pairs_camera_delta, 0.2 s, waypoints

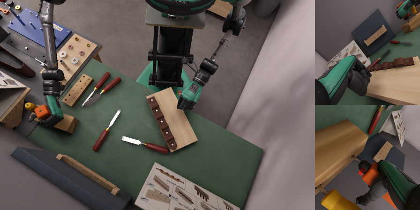R -473 95 759, -62 77 -15, 78 63 5, 22, tips 17 -9 123, 14 29 90, 5 26 82, -8 24 80, -18 28 83. L 101 8 864, -31 67 67, 47 -50 72, 0, tips 21 -44 81, 18 -48 124, 6 -44 74, -10 -40 66, -22 -39 60. Base. Camera 1732, 4 -33 -94

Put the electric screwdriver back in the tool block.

R: position x=+6 y=+20 z=-9 rotation rx=-0.4 ry=-0.1 rz=-0.3 grip=-14 thumb thumb_x=-2 thumb_y=+9 thumb_z=+2 index index_x=-5 index_y=-6 index_z=-13 middle middle_x=+1 middle_y=-1 middle_z=-8 ring ring_x=+0 ring_y=-1 ring_z=-10 little little_x=+4 little_y=-3 little_z=-6 | L: position x=+1 y=+0 z=+0 thumb thumb_x=+0 thumb_y=-1 thumb_z=+0 index index_x=+0 index_y=-1 index_z=+0 ring ring_x=+0 ring_y=+0 ring_z=+0 little little_x=+0 little_y=+0 little_z=+0 | base forward=+1 left=+0 turn_left=+0.0
